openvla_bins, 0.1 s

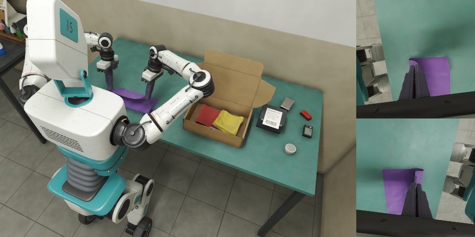R -155 -113 1273, -26 71 65, -45 51 -73, 2. L -365 -168 1336, -9 78 61, 32 -56 76, 3. Base. Camera 1018, 1 -63 -77

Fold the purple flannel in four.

130 125 134 122 130 129 0 130 126 133 124 127 129 6 128 128 128
